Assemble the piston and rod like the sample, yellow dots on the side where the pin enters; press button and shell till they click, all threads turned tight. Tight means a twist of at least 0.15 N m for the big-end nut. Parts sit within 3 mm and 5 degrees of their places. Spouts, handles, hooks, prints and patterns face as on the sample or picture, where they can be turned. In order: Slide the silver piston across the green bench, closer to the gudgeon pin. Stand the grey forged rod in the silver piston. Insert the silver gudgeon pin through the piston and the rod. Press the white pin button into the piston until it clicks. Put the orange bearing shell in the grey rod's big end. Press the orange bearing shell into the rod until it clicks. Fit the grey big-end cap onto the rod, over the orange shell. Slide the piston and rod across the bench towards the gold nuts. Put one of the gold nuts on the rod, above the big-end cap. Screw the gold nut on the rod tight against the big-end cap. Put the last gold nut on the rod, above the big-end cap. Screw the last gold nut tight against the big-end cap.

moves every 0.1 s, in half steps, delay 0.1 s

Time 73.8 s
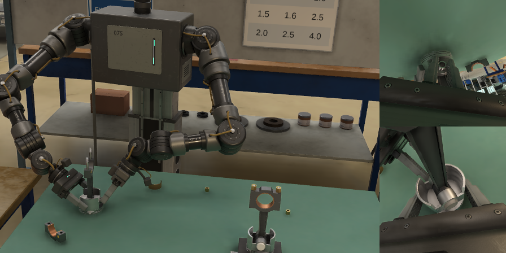C522 R428734654581552473468500405079e343660716 L437734654443576470502465407018e542680676

hold
hold
L500502500492500501500
L498502501483500500500
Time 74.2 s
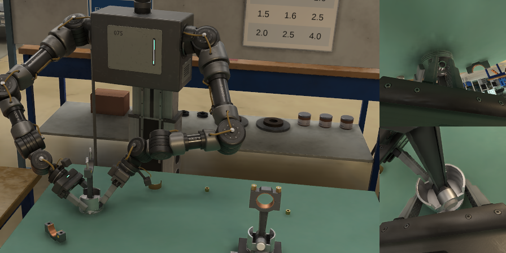C522 R428734654581552473468500405079e343660716 L437734654443577470502465406018e543680677

L497502499471500498500
L497502499465502499500
L499502498468502500500
L499502498476500499500
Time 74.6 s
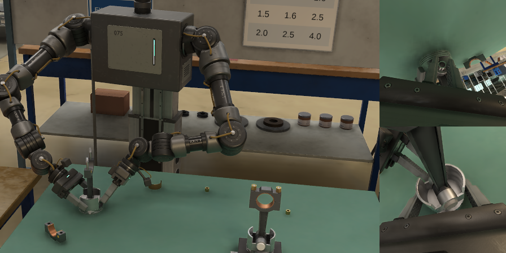C522 R428734654581552473468500405079e343660716 L437733654443569455502447415018e545684682

L500502500487500499500
hold
hold
hold
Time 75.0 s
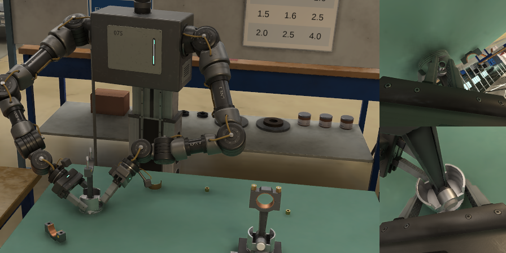C522 R428734654581552473468500405079e343660716 L437733654443565449502440420018e545685683

L500500500
hold
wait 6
L500500500500500500510
L500500500500500500508
